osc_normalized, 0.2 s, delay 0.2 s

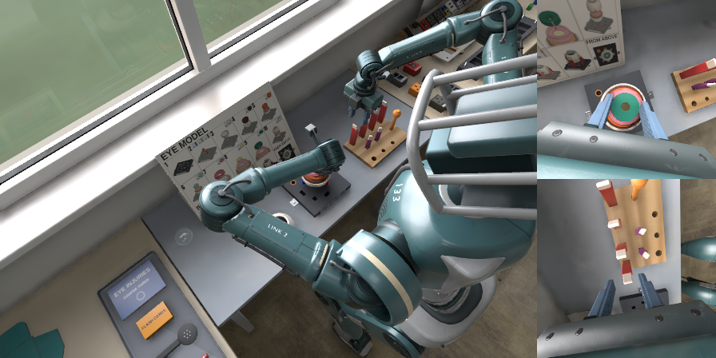R 427 -211 150, -1 1 -100, -100 -2 1, 41. L 397 6 138, 43 -23 -87, -48 -88 0, 46. Base. Camera 15 417 970, 45 -27 -85, -63 -77 -9

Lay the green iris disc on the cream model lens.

[0.000, 0.000, 0.000, 0.000, 0.000, 0.000, 0.26, 0.000, 0.000, 0.000, 0.000, 0.000, 0.000, -0.06, 0.000, 0.000, 0.000]
